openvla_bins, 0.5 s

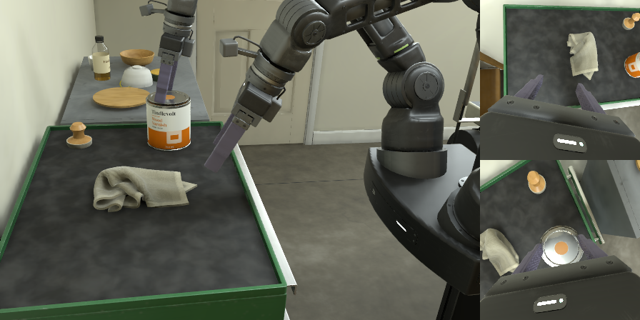R -182 -166 1187, -26 86 44, 5 -44 89, 85. L -38 -15 861, -51 74 43, 12 -44 89, 80. Camera 1489, 5 -89 -45

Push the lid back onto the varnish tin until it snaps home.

129 141 134 128 128 128 197 129 128 127 128 128 128 185
